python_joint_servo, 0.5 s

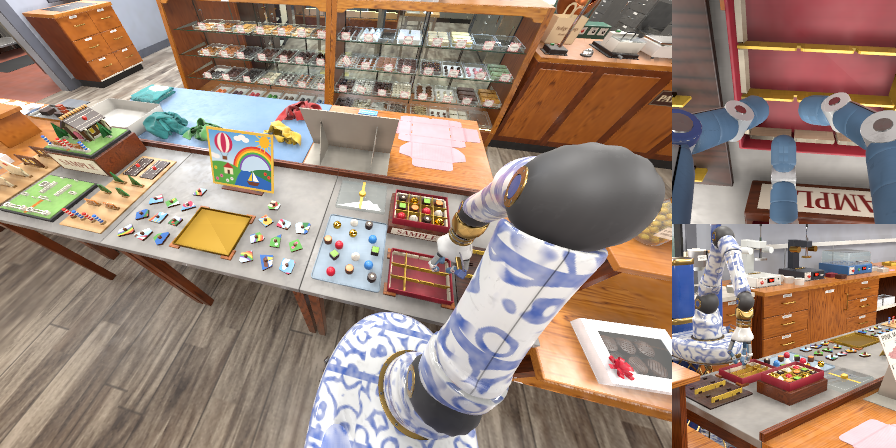R joints 0 19 -12 126 0 37 -73, 404 -82 74, -4 -6 -100, 47 88 -7, 24, tips 0 -20 146, 17 10 147, -17 9 146. Torso joints 526. Base. Camera 12 168 714, 59 14 -80, 23 -97 0
arm.servo_j([-0.005, 0.325, -0.213, 2.199, -0.005, 0.647, -1.279])
arm.gripper.move(0.024)
arm.move_thumb(0.000, -0.020, 0.146)
arm.move_index(0.017, 0.010, 0.147)
arm.move_middle(-0.017, 0.009, 0.146)
torso.move(0.526)
base.move(0.000, 0.000, 0.000)

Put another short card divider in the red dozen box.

arm.servo_j([0.067, 0.443, -0.384, 2.034, 0.146, 0.754, -0.988])
